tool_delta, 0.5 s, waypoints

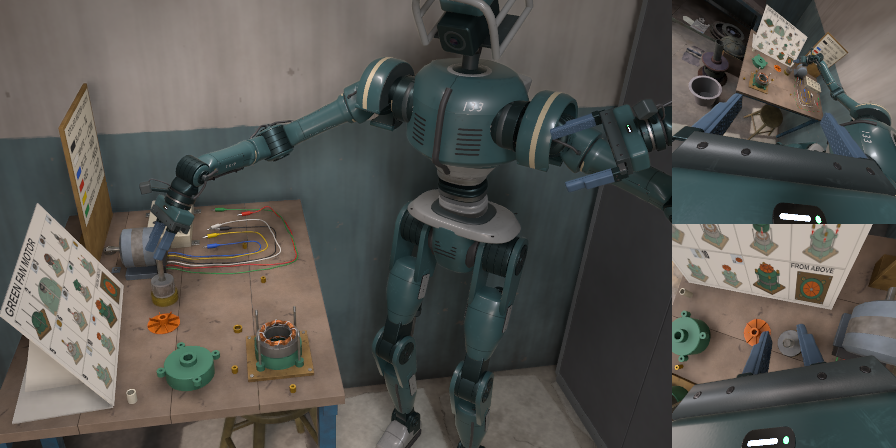R -422 829 1276, -45 82 -36, -62 1 79, 36. L 396 468 1014, -89 43 17, -2 -40 92, 110. Base. Camera 973, 0 51 86, 100 0 0

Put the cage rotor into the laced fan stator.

R467501540 L500500500 B500500500
